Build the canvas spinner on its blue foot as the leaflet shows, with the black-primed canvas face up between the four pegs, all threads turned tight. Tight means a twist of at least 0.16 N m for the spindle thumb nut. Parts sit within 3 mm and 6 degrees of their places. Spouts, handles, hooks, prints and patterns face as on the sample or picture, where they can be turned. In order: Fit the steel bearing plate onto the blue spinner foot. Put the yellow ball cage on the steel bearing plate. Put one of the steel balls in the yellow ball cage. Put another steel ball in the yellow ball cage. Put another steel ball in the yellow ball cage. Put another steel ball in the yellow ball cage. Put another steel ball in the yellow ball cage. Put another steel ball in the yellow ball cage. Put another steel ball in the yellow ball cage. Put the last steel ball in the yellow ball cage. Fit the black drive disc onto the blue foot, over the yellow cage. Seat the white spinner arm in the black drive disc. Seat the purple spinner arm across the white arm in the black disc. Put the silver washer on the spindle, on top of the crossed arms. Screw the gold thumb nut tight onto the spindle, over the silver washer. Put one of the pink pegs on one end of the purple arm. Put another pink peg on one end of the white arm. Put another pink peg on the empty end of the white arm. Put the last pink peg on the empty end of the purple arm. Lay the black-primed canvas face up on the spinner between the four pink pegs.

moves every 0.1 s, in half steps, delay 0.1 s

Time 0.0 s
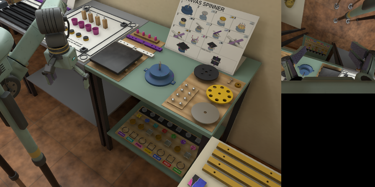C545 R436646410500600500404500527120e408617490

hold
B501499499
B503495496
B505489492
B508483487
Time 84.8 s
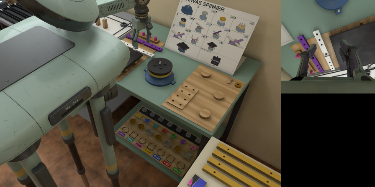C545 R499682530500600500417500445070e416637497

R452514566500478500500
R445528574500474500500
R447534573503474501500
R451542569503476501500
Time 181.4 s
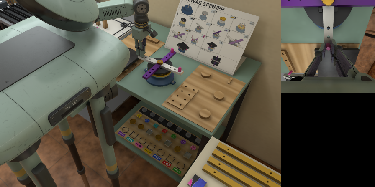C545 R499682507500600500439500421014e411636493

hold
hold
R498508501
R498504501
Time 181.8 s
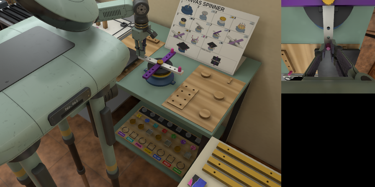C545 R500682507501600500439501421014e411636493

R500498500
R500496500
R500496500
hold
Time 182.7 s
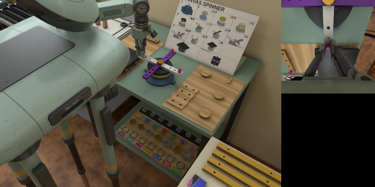C545 R499682507500600500439500421014e411636493

hold
hold
hold
hold
R500478500
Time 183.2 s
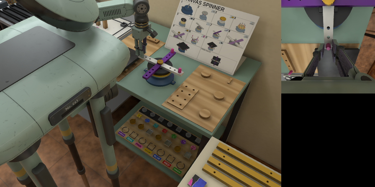C545 R499682507500600500439500421022e411636493

R499458503
R500458514
R499470532
R496482561
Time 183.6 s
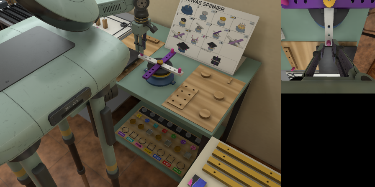C545 R499675508500600500439500421022e412633492

R491494588
R490504601
R491510602
R490514608
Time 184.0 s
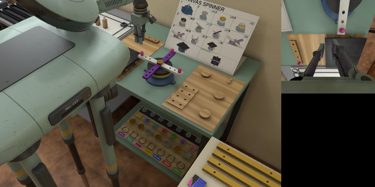C545 R498673525500600499439500421022e416634495

R490516605
R490518608
R491520607
R491524607
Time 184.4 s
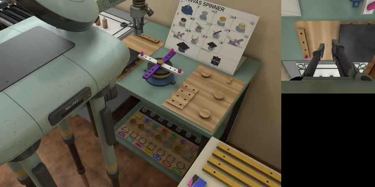C545 R496676548500600499439499421022e423637500

R491526607
R491528602
R492532600
R492536592
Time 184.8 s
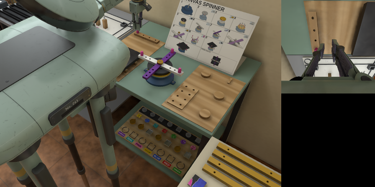C545 R494681571500600499439499421022e436641506

R495540579
R497538552
R499536524
R500520507
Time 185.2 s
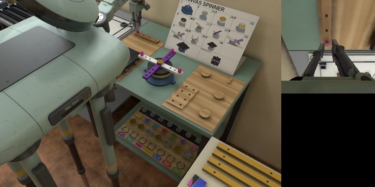C545 R493689587500600499439499421022e450645510

hold
hold
hold
hold
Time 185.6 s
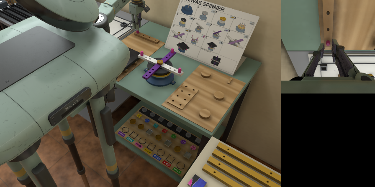C545 R493691588500600500439500421022e450647510

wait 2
R501514502
R501526502
R500528500
R500524500
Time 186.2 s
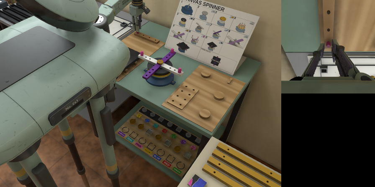C545 R493695588500600500439500421022e450648510

R498518501
R500512500
R500506500
hold
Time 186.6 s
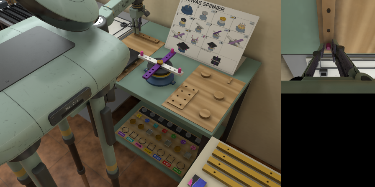C545 R493698588500600500438500421022e448650510

hold
R500500500500500500485
hold
hold
hold
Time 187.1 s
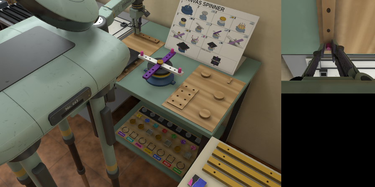C545 R493698588500600500439500421018e448650510

hold
hold
hold
hold
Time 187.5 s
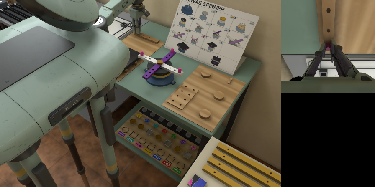C545 R493698588500600500439500421014e448650510

R499478498
R500456493
R503446467
R507448439
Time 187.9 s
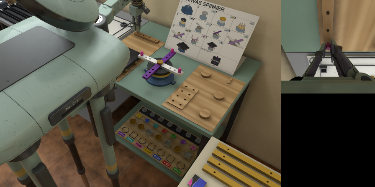C545 R493692586500600500439500421014e448648510

R508452419
R510458406
R511464397
R511468397
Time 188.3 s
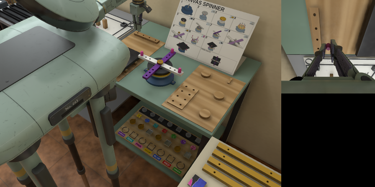C545 R495683568500600501439501421014e435642506

R511472397
R511474397
R512476395
R511480394
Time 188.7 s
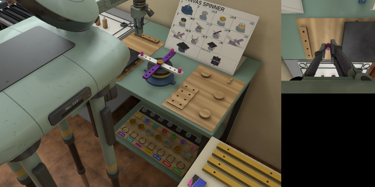C545 R497676546500600501439501421014e423638500

R511482394
R511482394
R511482394
R511484394
